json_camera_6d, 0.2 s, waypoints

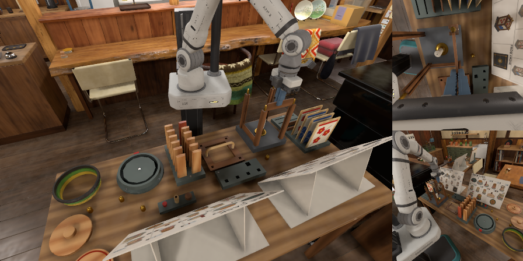R 328 -115 769, 3 74 67, 32 63 -71, 3. Base. Camera 693, -2 -74 -67
{"arm": {"position": [0.328, -0.115, 0.769], "rotation": [0.947, -0.234, 0.219, 0.320, 0.628, -0.710], "gripper": 0.003}, "base": [0.000, 0.000, 0.000]}

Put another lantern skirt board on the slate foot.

{"arm": {"position": [0.328, -0.111, 0.772], "rotation": [0.947, -0.235, 0.219, 0.319, 0.625, -0.713], "gripper": 0.000}, "base": [0.000, 0.000, 0.000]}
